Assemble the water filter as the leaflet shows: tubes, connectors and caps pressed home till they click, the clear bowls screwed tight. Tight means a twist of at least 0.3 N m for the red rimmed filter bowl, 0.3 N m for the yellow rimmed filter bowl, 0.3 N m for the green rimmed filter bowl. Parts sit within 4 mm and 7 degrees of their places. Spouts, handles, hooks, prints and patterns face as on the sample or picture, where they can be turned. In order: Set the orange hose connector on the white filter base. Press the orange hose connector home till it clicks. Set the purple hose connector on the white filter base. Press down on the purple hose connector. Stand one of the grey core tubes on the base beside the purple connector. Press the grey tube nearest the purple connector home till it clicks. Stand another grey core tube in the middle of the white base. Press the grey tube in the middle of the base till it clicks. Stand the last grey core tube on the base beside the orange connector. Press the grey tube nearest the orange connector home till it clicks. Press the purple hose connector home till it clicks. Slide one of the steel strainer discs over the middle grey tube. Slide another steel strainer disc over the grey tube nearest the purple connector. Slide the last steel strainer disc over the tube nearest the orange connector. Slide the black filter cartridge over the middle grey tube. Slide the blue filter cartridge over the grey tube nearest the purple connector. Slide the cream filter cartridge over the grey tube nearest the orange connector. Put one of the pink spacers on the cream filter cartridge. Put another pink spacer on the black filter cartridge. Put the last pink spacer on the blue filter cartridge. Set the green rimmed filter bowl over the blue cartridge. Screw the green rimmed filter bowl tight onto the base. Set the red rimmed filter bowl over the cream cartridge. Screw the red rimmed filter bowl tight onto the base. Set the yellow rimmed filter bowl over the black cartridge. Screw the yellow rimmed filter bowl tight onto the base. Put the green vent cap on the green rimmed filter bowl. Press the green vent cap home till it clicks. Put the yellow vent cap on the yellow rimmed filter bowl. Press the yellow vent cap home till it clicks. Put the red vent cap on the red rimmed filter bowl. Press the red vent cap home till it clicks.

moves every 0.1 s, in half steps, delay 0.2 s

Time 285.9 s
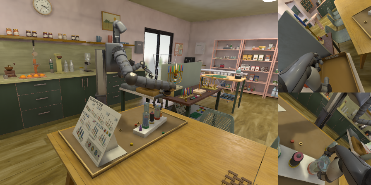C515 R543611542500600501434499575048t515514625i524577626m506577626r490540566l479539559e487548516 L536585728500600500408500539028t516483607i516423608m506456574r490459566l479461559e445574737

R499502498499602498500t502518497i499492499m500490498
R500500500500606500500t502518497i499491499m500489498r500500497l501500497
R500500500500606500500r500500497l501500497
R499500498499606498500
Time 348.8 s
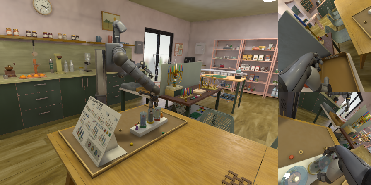C515 R527612523500600500500500600057t515511624i524583625m506583625r490540564l478539558e470513498 L536585728500600500408500539028t516483607i516423608m506456574r490460566l479461559e445574736

R503500501498394501500
R501500502498392501500
R500500500498392501500
R500498500498398501500t500505500i500495500m500495500
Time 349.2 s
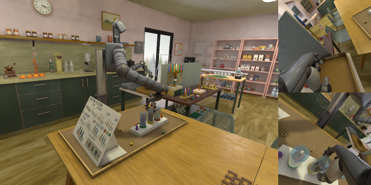C515 R527612523501600500434500575057t515510624i523583625m506583625r490541566l478539560e473533504 L536585728500600500408500539028t516483607i516423608m506456574r490460566l479461559e445574736

R500498500500414500500
R498500501501438502500t500505500i500495500m500495500
R498500501499468503500t500504500i500495500m500495500
R500500500498500501500t500501500i500499500m500499500
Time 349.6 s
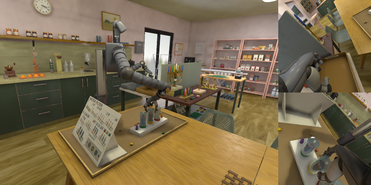C515 R527612523501600500401501517050t515514624i523579625m506579625r490541566l478539560e481538508 L536585728500600500408500539028t516483607i516423608m506456574r490460566l479461559e445574736

R500500500500534500500t500509499i500497500m500497499r500500499l501500499
R500502500502562499500t501515498i500494499m500494498r500500497l501500497
R500502500500586500500t501518497i499492499m500492498
R498500501500602500500t502518497i499491499m500491498r500500497e466472478
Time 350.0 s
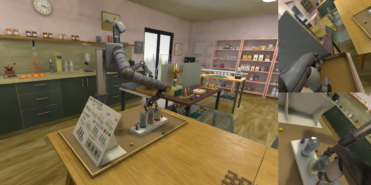C515 R527612523500600500403500525048t515515624i524578626m506577625r490541565l479539559e481538508 L536585728500600500408500539028t516483607i516423608m506456574r490460566l479461559e445574736

R498500501500608500500i499491499m499490498r500500497l501500498
R498500501502606499500t502518497l501501498
R498500501501604497500m500491498r500500497l501501498
R500500500499596498500r500500497l500500498e477400472
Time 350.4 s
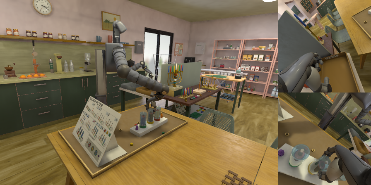C515 R527612523500600500445500584046t515516624i524577625m506576625r490540562l479539556e475533504 L536585728500600500408500539028t516483607i516423608m506456574r490460566l479461559e446574736

R500500500500578500500
R500500500500558500500t502512499i499494500m500494499l500500499
R500500500500534500500t501503500i500499500m500498500r500500501l500500501
R497500499499516498500t500499500i500501500m499501500
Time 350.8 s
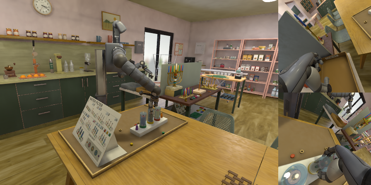C515 R527612523500600500506500600046t514516624i524577626m507576625r490540559l479540554e469516499 L536585728500600500408500539028t516483607i516423608m506456574r490460566l479461559e446574736

Rt500498500i500502500m499502500
Rt500497500i500503500m500503500
R500502500t500495500i500504500m500505500r500500501l501500501
Rt500497500r500500502l500500502
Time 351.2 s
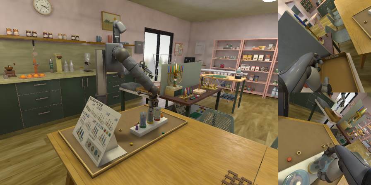C515 R527612523500600499518501598050t514514624i524579626m506578626r490540560l479540554e473507499 L536585728500600500408500539028t516483607i516423608m506456574r490460566l479461559e446574736

Rl500499502
R501498502500492500500r500500502l500499503
R501498502500468500500r500500502
R500500500500442500500
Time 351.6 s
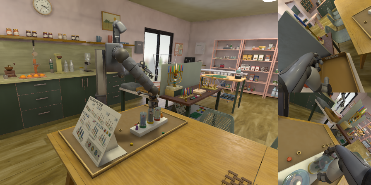C515 R527613523500600500517500599057t514511624i524582626m506583626r491540562l479539556e472507499 L536585728500600500408500539028t516483607i516423608m506456574r490460566l479461559e446574736

R497502499500422500500r500500502l500500502
R499500498500408500500r500500502
R502500499499398503500
R503500501499394503500r499500501
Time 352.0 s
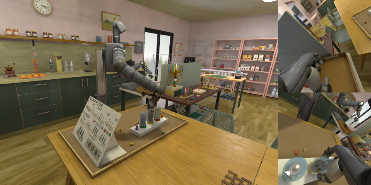C515 R526613523501600500472500596058t514510624i524583626m506583626r491540564l479539559e468524500 L536585728500600500408500539028t516483607i516423608m506456574r490460566l479461559e446574736

R501498504498392501500
R498498501498394501500t501504500i500496500m500495500
R498498501498410501500t501505500r500500501
R500500500500430500500i500495500m500494500e521496505
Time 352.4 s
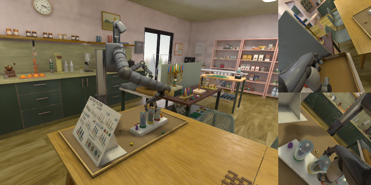C515 R527613523501600500418500557058t514510624i524583626m506583626r490540565l478539560e477537506 L536585728500600500408500539028t516483607i516423608m506456574r490460566l479461559e446574736

R500500500501460502500t500504500i500494500m500494500
R500500500501490502500t500504500i500499500m500494500
R498500501500524500500t500502500i500498499m500498499e501490496
R500500500499554498500t500509499i499495499m500496498r500500498l501501498
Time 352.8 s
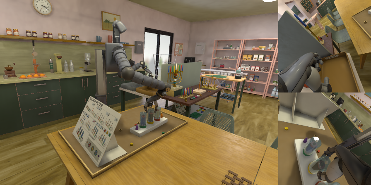C515 R527612523500600500400500509048t515514624i524578626m506577626r490540566l478539560e482538508 L536585728500600500408500539028t516483607i516423608m506456574r490460566l479461559e446574736

R499500498500580500500t501516498i499492499m500493498r500500497
R500500500500598500500t501518497i499491499m500492498l501500497
R500500500500606500500t502518497i499490499m500490498r500500497l501500497
R498500501502608499500t502518497r500500497
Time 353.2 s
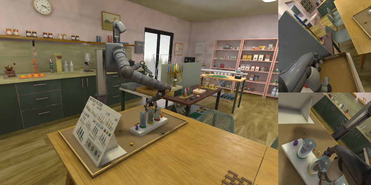C515 R527613523500600500414500551046t515516624i524577625m506577625r490540564l479540558e480535506 L536585728500600500408500539028t516483607i516423608m506456574r490460566l479461559e445574736

R498500501502608499500r500500497l500500498
R500500500502604499500r500500497l500500498
R500500500500586500500
R500500500500564500500t502514498i499493499m500493498
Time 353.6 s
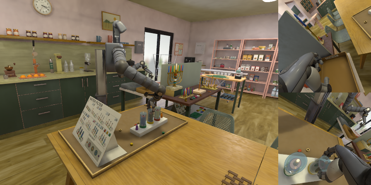C515 R527613523500600500475500597046t514516624i524576626m506576625r490540561l479539555e471526501 L536585728500600500408500539028t516483607i516423608m506456574r490460566l479461559e445574736

R500500500499538498500t501505500i500498500m500497500r500500501
R498500501499518498500t500499500i500501500m500501500l500500501
R497500499t500498500i500502500m500502500
Rt500497500i500503500m500503500
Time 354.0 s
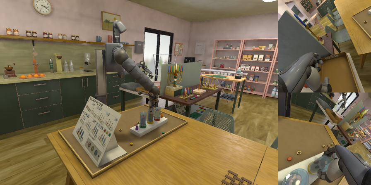C515 R527613523500600500516500599047t515515625i524577626m506577626r490540560l479539554e471510498 L536585728500600500408500539028t516483607i516423608m506456574r490460566l479461559e445574736

R500500500500500500500t500496500i500504500m500504500
R500500500i500504500m500505500r500500502l500500502
Rt500498500l500500503
R501500502500486500500m500502500r500500502
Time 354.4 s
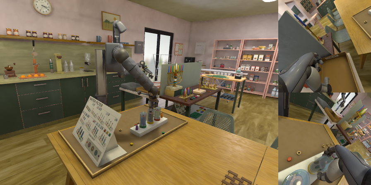C515 R527613523500600500517500598054t514511625i524581626m506581626r490540561l478539555e472508498 L536585728500600500408500539028t516483607i516423608m506456574r490460566l479461559e445574736

R501500502500460500500r500500502
R498500501500434500500r500500502l501500502
R499500498500410500500r500500502
R499500498498398501500r500500502
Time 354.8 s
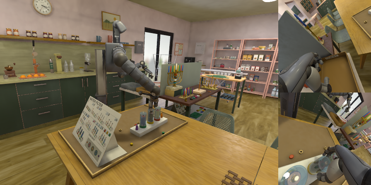C515 R527613523501600500498500600058t514510625i524583626m506583626r490540563l478539558e470514499 L536585728500600500408500539028t516483607i516423608m506456574r490460566l479461559e445574736

R502500499498392501500
R501500502499392503500r500501501
R501500502499392503500
R500498500498402501500t501505500i500495500m500494500
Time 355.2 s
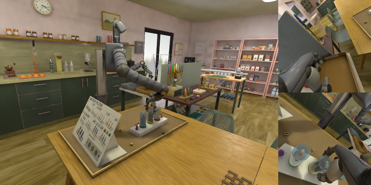C515 R527613523501600500431501572058t514510625i524583626m506583626r490540566l479539559e474533504 L536585728500600500408500539028t516483607i516423608m506456574r490460566l479461559e445574736

R500498500500418500500
R498500501500444500500m500494500
R498500501500474500500t500504500i500495500m500494500
R500500500498508501500t500499500i500499500m500499500
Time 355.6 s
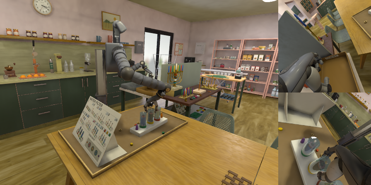C515 R527613523501600500401501515050t515514625i524579626m506579626r490540566l479539559e481538508 L536585728500600500408500539028t516483607i516423608m506456574r490460566l479461559e445574736

R500500500500540500500t500506499i500497499m500497498r500500499
R500502500500568500500t501513498i499494499m500494498r500500497l500500497
R499502498500590500500t501518497i499491498m500491497e477482485
R500500500500602500500i499492499r500500497
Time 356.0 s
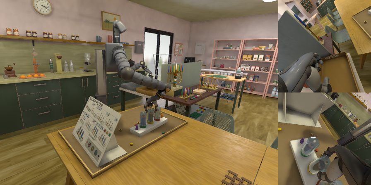C515 R527613523501600500404501527048t515515624i524578625m506577625r490540566l479539559e481538508 L536585728500600500408500539028t516483607i516423608m506456574r490460566l479461559e445574736

R498500501502608499500t502518497i499491499m500490498r500500497l501501498
R497500499502608499500i499491499l501501498
R500500500502608499500r500500497l501501498e461416469
R500500500500596500500t503518497r500500497l500500498
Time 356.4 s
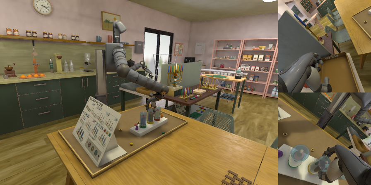C515 R527613523500600500449500586046t514516624i524576625m506576625r490540562l479540556e474533504 L536585728500600500408500539028t516483607i516423608m506456574r490460566l479461559e446574736

R500500500500574500500
R498500501500550500500t502509499i499495499m500495499r500500499
R498500501499528498500t499500500i500499500m500499500r500500502l500500501
R497500499499512498500t500498500i500501500m500501500r500500502
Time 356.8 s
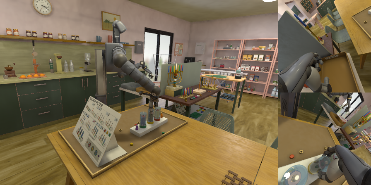C515 R527613523500600500504500600046t514516624i524577625m506576625r491540559l479540553e469515499 L536585728500600500408500539028t516483607i516423608m506456574r490460566l479461559e445574736

Rt500497500i500503500m500503500
Rt500497500i500504500m500504500
R500500500t501496500i500505500m500505500r500500501l501500501
Rt501498500r500500502l500500502
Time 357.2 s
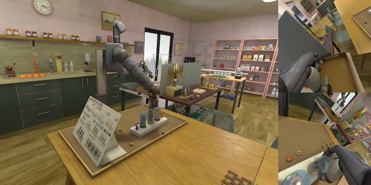C515 R527613523500600499518501598051t514513624i524579625m506579626r491540561l479540554e472508498 L536585728500600500408500539028t516483607i516423608m506456574r490460566l479461559e445574736

Rr499501503l500500503
Rr499501503
R500500500500496500500r500500502
R500500500502474499500r500500502l500500501
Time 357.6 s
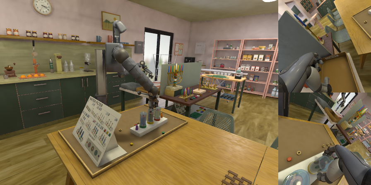C515 R527613523500600499518500598058t515511624i524583625m506583626r490541563l479540557e472508498 L536585728500600500408500539028t516483607i516423608m506456574r490460566l479461559e445574736

R500500500500448500500e481580505
R498500501500422500500r500500502l500499501
R500500500498406501500
R500502500498396501500
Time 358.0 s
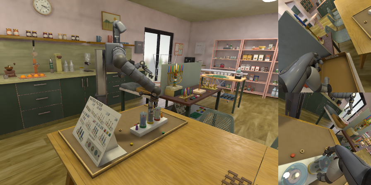C515 R527613523501600500499500600058t515510624i524583625m506583626r490541565l478540558e469517499 L536585728500600500408500539028t516483607i516423608m506456574r490460566l479461559e445574736

R500500500498392501500l501500501
R501498502499392503500
R500498500499394503500t500504500i500497500m500496500
R500500500498408501500t500506500i500495500m500495500
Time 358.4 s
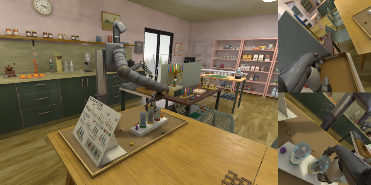C515 R527613523501600500425501567058t515510624i524583625m506583626r490541566l479539559e475534504 L536585728500600500408500539028t516483607i516423608m506456574r490460566l479461559e446574736

R500500500498428501500m500495500
R498500501501458502500t500504500i500495500m500494500
R498500501501486502500t500499500i500498500m500499500
R498500501500520500500t500506500i499498500m500497499r500500499
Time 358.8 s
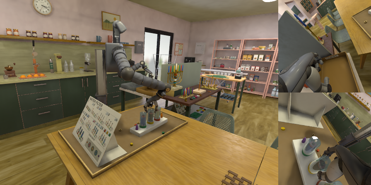C515 R527613523501600500401501516050t515515624i524579625m506579626r490541566l479540559e481538508 L536585728500600500408500539028t516483607i516423608m506456574r490460566l479461559e446574736

R500500500500550500500t500513498i499495499m500495498r500500497l500500497
R500500500500578500500t501519497i499493499m500492498
R498500501500598500500r500500497e470476481
R498500501500606500500t501518497i499491499m500490498r500500497l501500498
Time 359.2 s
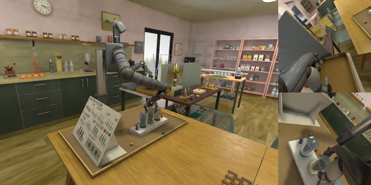C515 R527613523500600500405500533047t515516624i524577625m506578625r490541565l479540558e481538508 L536585728500600500408500539028t516483607i516423608m506456574r490460566l479461559e446574736

R498500501500606500500l501501498
R498500501502606499500r500500497l501501498
R498500501501602497500t502518497r500500497l500500498e468410469
R500500500499586498500
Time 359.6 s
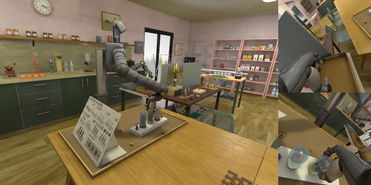C515 R527613523500600500455500589046t514516624i524577625m507577625r490540562l479540555e473532503 L536585728500600500408500539028t516483607i516423608m506456574r490460566l479461559e446574736

R501500502500568500500t502515498i499493499m499492498l500500498
R500500500500544500500t501506499i500497499m500497499l500501500
R500500500500522500500t500499500i500501500m500501500r500500501l500500501
Rt500498500i500502500m500502500
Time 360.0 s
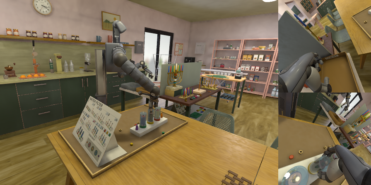C515 R527613523500600500512500599046t514516624i524577625m506577625r491540559l479540553e469514499 L536585728500600500408500539028t516483607i516423608m506456574r490460566l479461559e445574736

Rt500497500i500503500m500503500
R500500500499500498500t500497500i500504500m500504500
Rt500497500i500504500m500504500r500500502l500500502
R498500501l500500503
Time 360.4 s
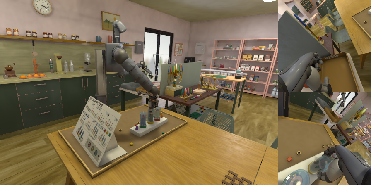C515 R527613523500600500517500598052t514513624i524579625m506580626r491540560l479540554e471510498 L536585728500600500408500539028t516483607i516423608m506456574r490460566l479461559e445574736

Rt501499500
Rr500500502
R500500500500498500500l500500502
R500498500502478499500r499500502
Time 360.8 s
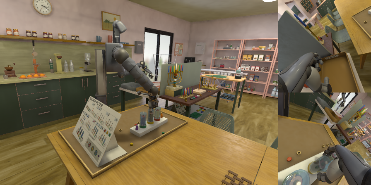C515 R527613523500600499517500598057t514511624i524583625m506583625r491540562l478540557e472509498 L536585728500600500408500539028t516483607i516423608m506456574r490460566l479461559e445574736

R500498500500454500500r499500502
R500500500500430500500r500500502l500499501e492598514
R500502500498412501500r500500502
R500502500498400501500l501499501
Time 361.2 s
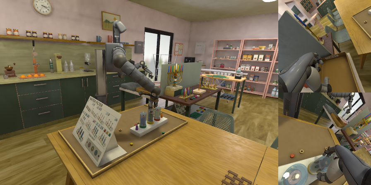C515 R527613523501600500501500600057t515511624i524583625m506583625r490540564l478540559e469516499 L536585728500600500408500539028t516483607i516423608m506456574r490460566l479461559e445574736

R500500500499396503500
R501498502499394503500
R501498502498392501500t500501500i500499500m500499500
R500498500498402501500t500505500i500495500m500495500
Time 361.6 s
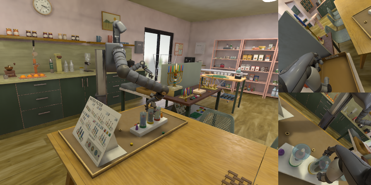C515 R527613523500600500430500571057t515511624i524583625m506583625r490540566l479539560e474534504 L536585728500600500408500539028t516483607i516423608m506456574r490460566l479461559e446574736

R500500500500420500500
R498500501501448502500t500505500i500495500m500495500
Rt500504500i500499500m500495500
R499500498500512500500t500503500i500499500m500498500
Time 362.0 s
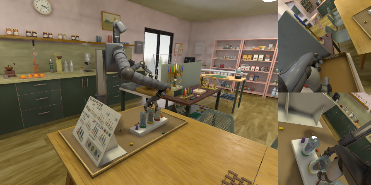C515 R527613523501600500402501519050t515514624i524579625m506579626r490540566l479539560e481538508 L536585728500600500408500539028t516483607i516423608m506456574r490460566l479461559e445574736

R499500498500542500500t500510499i499496500m500496499r500501498l500500498
R499500498500570500500t501517497i499493499m500493497r500500497
R498502501500592500500t502517497i499492499m500492497l501500497
R498502501500604500500t502518497i499491499m500490498r500500497e464470477
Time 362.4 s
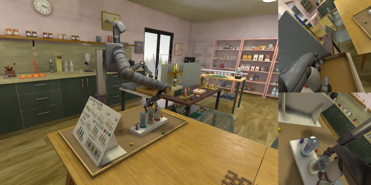C515 R527613523500600500404500529047t514515624i524578625m506578626r490540565l479539559e481538508 L536585728500600500408500539028t516483607i516423608m506456574r490460566l479461559e445574736

R498500501500608500500r500500497l501501497
R498500501502606499500r500500497
R498500501502604499500t503518497r500500497l500500498
R500500500500592500500t503519497m499491498r500500497l500500498e480406475
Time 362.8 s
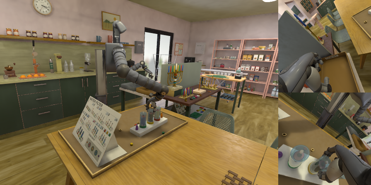C515 R527613523500600500450500587046t514516624i524576625m507577625r490540562l479539556e474533504 L536585728500600500408500539028t516483607i516423608m506456574r490460566l479461559e446575736

R500500500500574500500
R500500500499550498500t501509499i500496499m500495499r500500499
R500500500499528498500t499500500i500499500m501500500r500500502l500500501
R500500500500512500500t499498500i500501500m501501500r500500502
